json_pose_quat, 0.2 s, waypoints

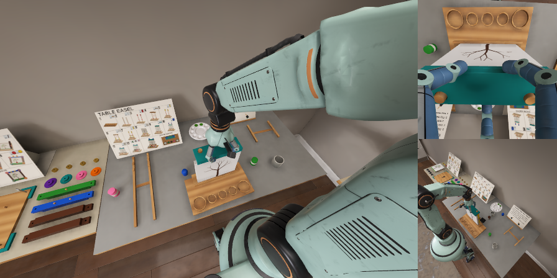R 303 67 1100, -3 -2 -100, 46 89 -3, 69, tips 0 -40 146, 32 14 145, -46 26 147. Base. Head -17 53. Camera 40 188 1562, 58 -18 -79, -30 -96 0
{"arm": {"position": [0.303, 0.067, 1.100], "rotation": [0.012, -0.236, -0.971, 0.013], "gripper": 0.069, "thumb": [0.000, -0.040, 0.146], "index": [0.032, 0.014, 0.145], "middle": [-0.046, 0.026, 0.147]}, "base": [0.000, 0.000, 0.000], "head": [-0.300, 0.918]}

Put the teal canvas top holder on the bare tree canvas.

{"arm": {"position": [0.303, 0.067, 1.094], "rotation": [0.012, -0.236, -0.972, 0.013], "gripper": 0.054, "thumb": [0.000, -0.037, 0.145], "index": [0.024, 0.014, 0.144], "middle": [-0.030, 0.017, 0.145]}, "head": [-0.299, 0.918]}
